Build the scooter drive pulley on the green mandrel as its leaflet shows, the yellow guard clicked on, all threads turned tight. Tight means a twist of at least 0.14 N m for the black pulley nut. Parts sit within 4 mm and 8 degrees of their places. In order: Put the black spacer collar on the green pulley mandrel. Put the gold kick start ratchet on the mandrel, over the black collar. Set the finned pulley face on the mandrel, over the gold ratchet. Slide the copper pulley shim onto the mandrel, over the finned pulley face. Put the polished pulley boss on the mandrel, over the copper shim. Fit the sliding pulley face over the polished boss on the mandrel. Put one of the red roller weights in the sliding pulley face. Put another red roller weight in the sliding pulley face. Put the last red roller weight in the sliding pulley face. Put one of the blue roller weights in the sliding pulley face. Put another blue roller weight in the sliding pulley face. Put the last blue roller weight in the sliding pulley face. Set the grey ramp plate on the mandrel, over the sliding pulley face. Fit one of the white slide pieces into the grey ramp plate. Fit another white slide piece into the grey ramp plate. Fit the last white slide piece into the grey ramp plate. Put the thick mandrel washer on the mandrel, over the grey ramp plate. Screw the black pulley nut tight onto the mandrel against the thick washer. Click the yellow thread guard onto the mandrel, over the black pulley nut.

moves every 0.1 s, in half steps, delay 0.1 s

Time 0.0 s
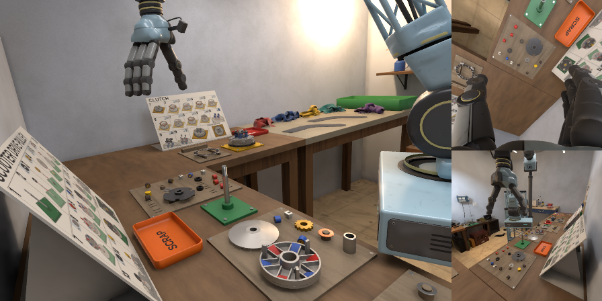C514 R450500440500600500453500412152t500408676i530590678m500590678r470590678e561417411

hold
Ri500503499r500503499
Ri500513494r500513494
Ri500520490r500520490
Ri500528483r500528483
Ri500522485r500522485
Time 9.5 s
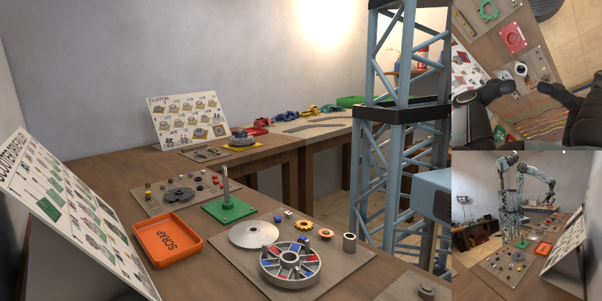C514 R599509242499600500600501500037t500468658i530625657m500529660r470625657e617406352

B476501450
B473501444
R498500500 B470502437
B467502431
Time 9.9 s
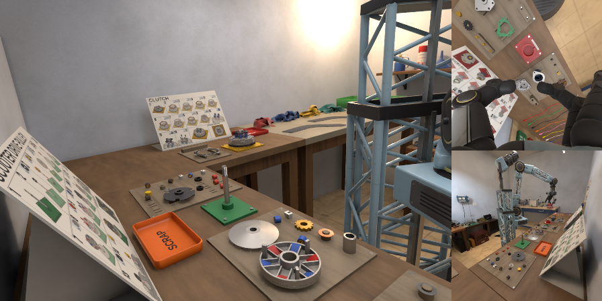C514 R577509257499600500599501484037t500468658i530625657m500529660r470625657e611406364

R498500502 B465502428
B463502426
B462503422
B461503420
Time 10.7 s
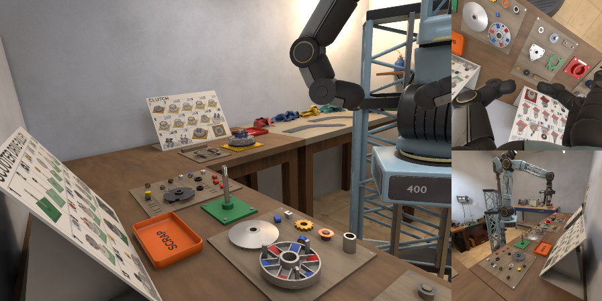C514 R527509319500600500582500442037t500468658i530625657m500529660r470625657e605406400

B464503429
B467502433
B470502439
B473502444
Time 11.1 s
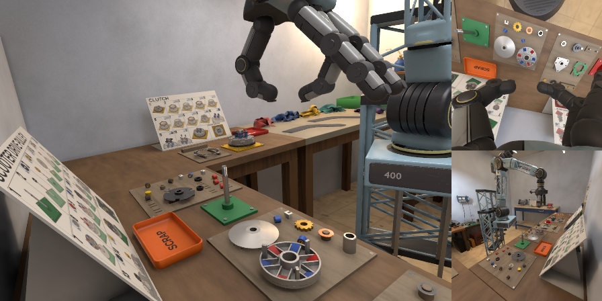C514 R515509353500600500568500427037t500468658i530625657m500529660r470625657e608406416

B475502449
B479501457
R502500498 B482501465
B487501472
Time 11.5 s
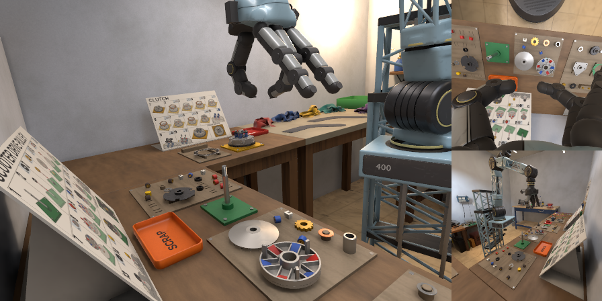C514 R512509378500600500557500418037t500468658i530625657m500529660r470625657e612406427

R500500498 B491501479
B495501488
R500500496
hold
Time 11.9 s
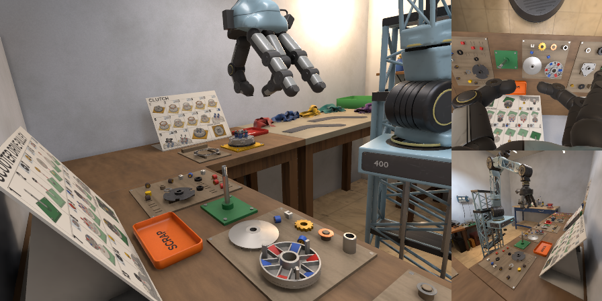C514 R511509387500600500553500415037t500468658i530625657m500529660r470625657e613406429

hold
hold
hold
hold
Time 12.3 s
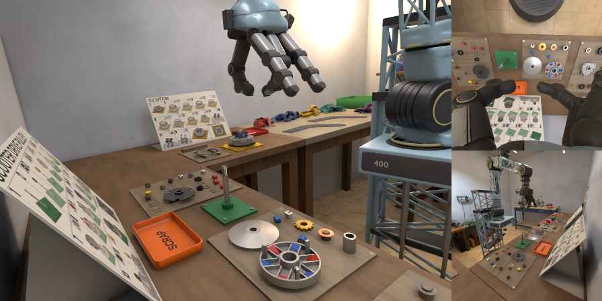C514 R511509386500600500553500415037t500468658i530625657m500529660r470625657e613406429

R491494513500508500500 B500500500
R483492528500518500500
R468508552498534498500
R454530572498546498500
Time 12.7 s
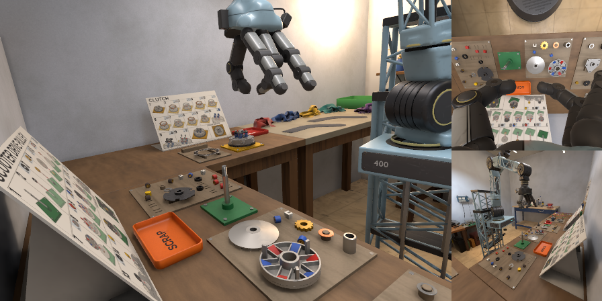C514 R507509392500600500541500409037t500468658i530625657m500529660r470625657e611406430

R443546585498554500500
R443552587498556500500e455508495
R445556587498556500500
R445560585498556500500
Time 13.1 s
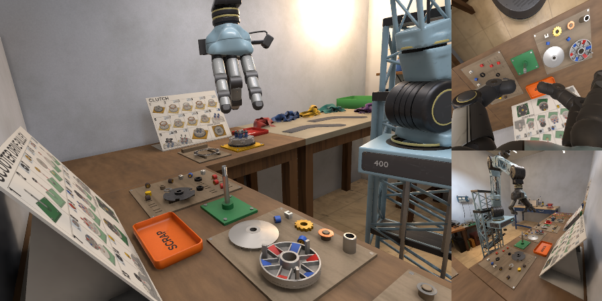C514 R495520410501600498502498400037t500468658i530625657m500529660r470625657e601408429

R445562587500556502500
R447562584500554502500e438518489
R447566582498554502500e434520485
R447570582498554502500e430524486
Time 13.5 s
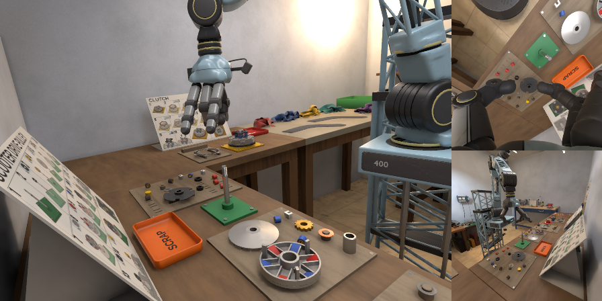C514 R484533427499600496462496408037t500468658i530625657m500529660r470625657e587412427

R447574584500554502500e424530486
R447578582500554504500e420536489
R447582582500554504500e416542487
R449586582500552504500e412550484
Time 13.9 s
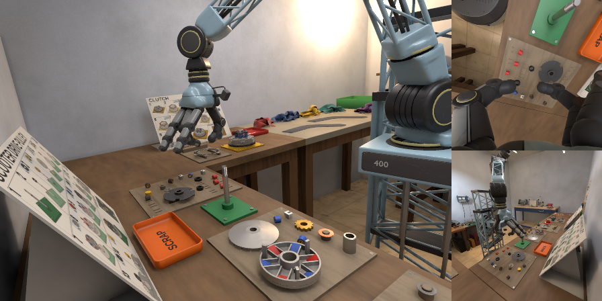C514 R472549445497600496429495430037t500468658i530625657m500529660r470625657e570420425

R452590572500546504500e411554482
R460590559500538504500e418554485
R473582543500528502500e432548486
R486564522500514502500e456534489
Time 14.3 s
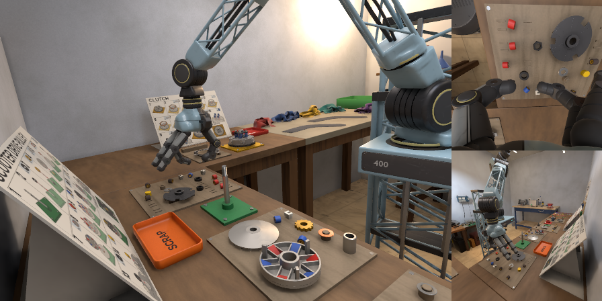C514 R464568459496600497412495453037t500468658i530625657m500529660r470625657e552431422

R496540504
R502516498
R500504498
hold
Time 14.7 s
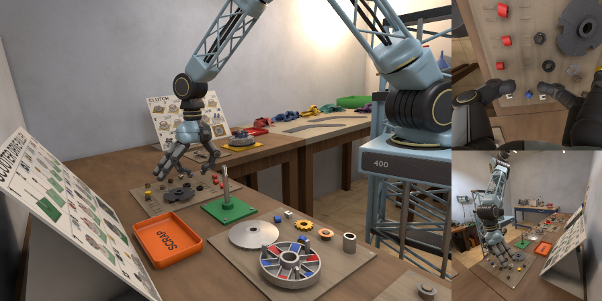C514 R463573459495600497411494455037t500468658i530625657m500529660r470625657e549434421

hold
R497490494502510500500
R492482487502522498500
R483484472502540496500
R474492463501556494500
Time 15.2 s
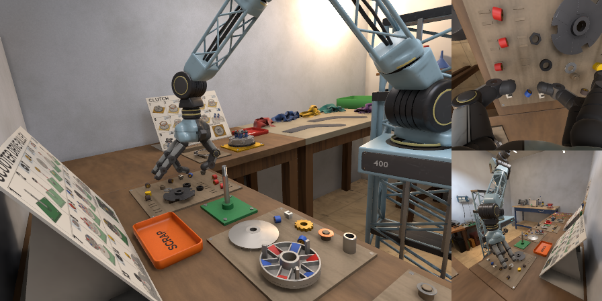C514 R462571457495600498407495465037t500468658i530625657m500529660r470625657e549434417

R471502457501562494500
R473508459501560494500
R481514472500544496500
R490518483500524498500
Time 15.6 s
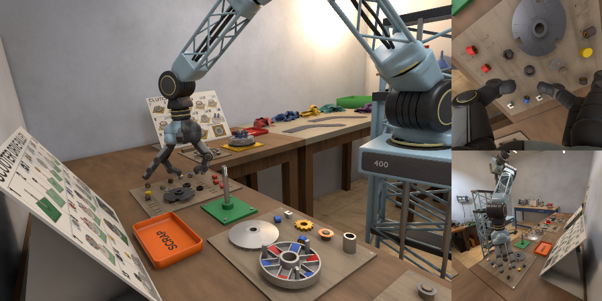C514 R456572449500600500400500508037t500468658i530625657m500529660r470625657e544441407

R495512494500510500500
hold
R500500500
hold
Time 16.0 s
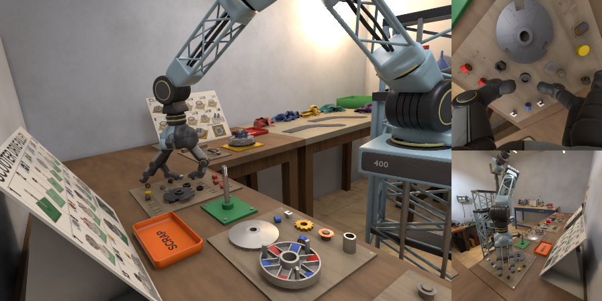C514 R455574447500600500401500515037t500468658i530625657m500529660r470625657e543442406

hold
R502506500
R502512498
R502518498
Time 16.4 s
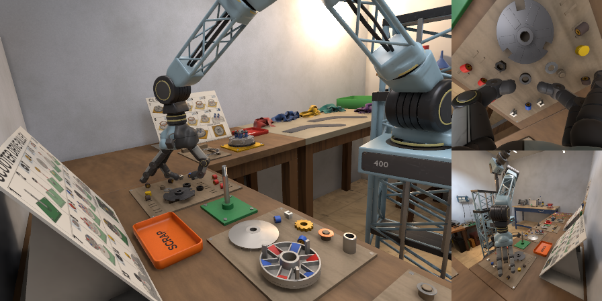C514 R456575447500600500401500515037t500468658i530625657m500529660r470625657e543443406

R502520498
R500518500
R500514500
R500512500
